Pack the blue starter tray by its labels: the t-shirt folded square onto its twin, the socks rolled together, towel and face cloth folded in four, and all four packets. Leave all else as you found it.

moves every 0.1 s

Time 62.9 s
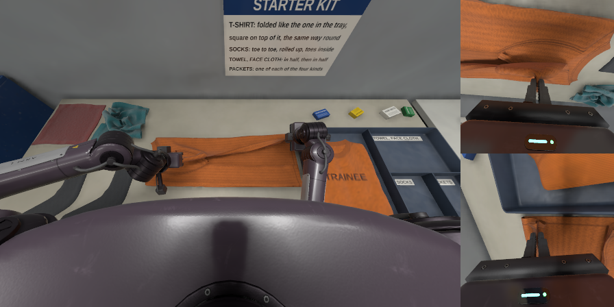C563 R563654349500591542501542409004e548623238 L442637320500585552400500499004e370564259 E500563

R501494509494500500500 L499473524497499501500
R501494510494500500500 L499473528497499501500
R501494510494500500500 L500475529e508495525
R501495510494500500500 L500476530498500500500e510488524
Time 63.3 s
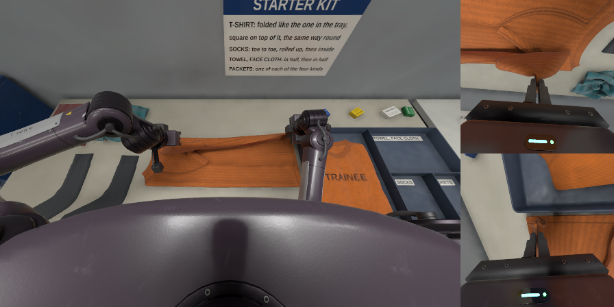C563 R564652353500594533501533406004e549623247 L441626332499587549400500498004e373563270 E500563

R500496510494500500500 L500479531498500500500e510486523
R500496510494500500500 L501481532e508483521
R500497509494500500500 L501483533e508483519
R501497509494500500500 L500484534e510483518
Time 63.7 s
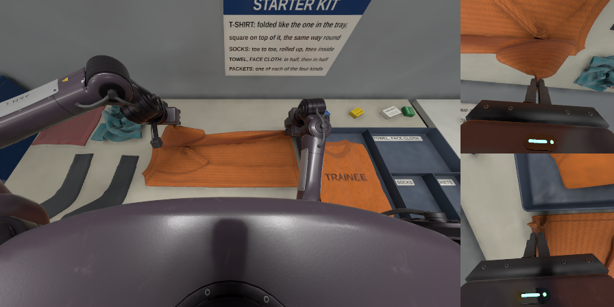C563 R563651358500597525501525403004e551621257 L441618347499588548400500498004e377556278 E500563

R501498510494500500500 L500486535e511483518
R500498510494500500500 L500487537e511484518
R500498508495500500500 L501490533e511489517
R501498506496500500500 L500494524
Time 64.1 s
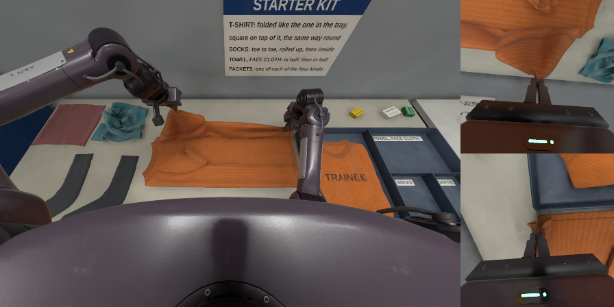C563 R563650362500599516501516401004e552618265 L441613362499588548400500498004e381549285 E500563

R501499502 L500496514
R500498500499500500500
L501498499
hold
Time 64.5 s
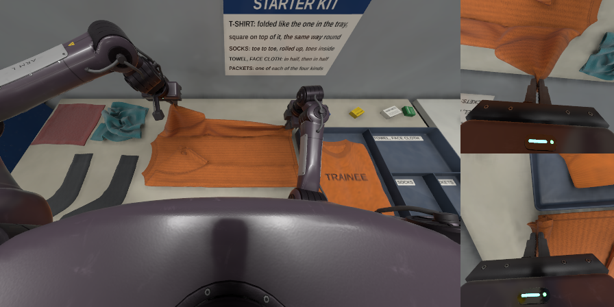C563 R563650363500599514501514401004e553618268 L441612365499588548400500498004e383549287 E500563

hold
L500500499
hold
L500500499
hold
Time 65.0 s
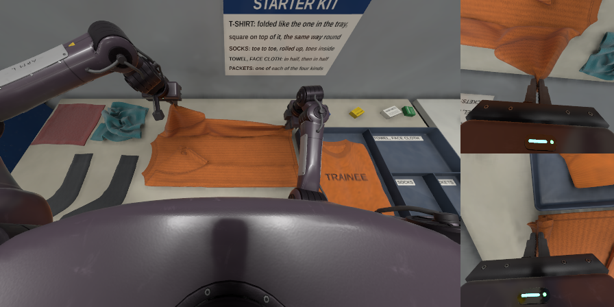C563 R563650363500599514501514401004e553618268 L441613365499588548400500498004e383549287 E500563

hold
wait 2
R501501501 L501502505
R501502504499500500500 L501506512
R500503507497500500500 L500510519
